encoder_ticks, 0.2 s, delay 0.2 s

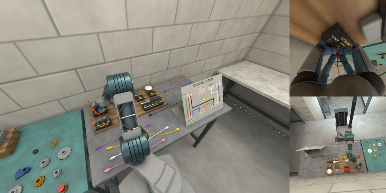R joints -26 33 31 105 -33 20 -86, 692 184 914, 38 47 -80, -21 88 42, 15, tips 0 -15 156, 15 0 156, 0 19 158, -19 0 158. Torso joints 576. Base. Head -28 42. Camera 14 124 1554, 65 -34 -67, -46 -89 0
1757,2425,2398,3243,1672,2270,1066,15,0,-15,156,15,0,156,0,19,158,-19,0,158,576,0,0,2048,1733,2530

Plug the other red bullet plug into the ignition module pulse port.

1762,2434,2386,3264,1668,2269,1052,0,0,-15,156,15,0,155,0,13,155,-13,0,155,575,0,0,2048,1733,2530
